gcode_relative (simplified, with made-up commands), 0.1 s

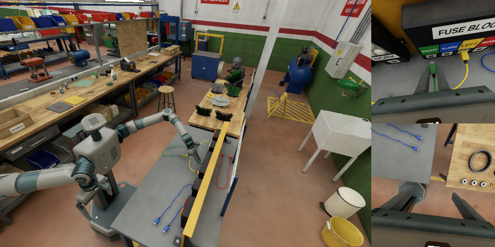R 455 -381 364, 0 0 -100, 0 -100 0, 128. L 770 350 71, 50 0 -87, 0 -100 0, 21. Base. Camera 978 -636 1210, -27 76 -59, 93 37 5

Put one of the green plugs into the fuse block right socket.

T2 G91 G1 X3.4 Y0.0 Z-0.1 A0.0 B0.0 C0.0 S0.0
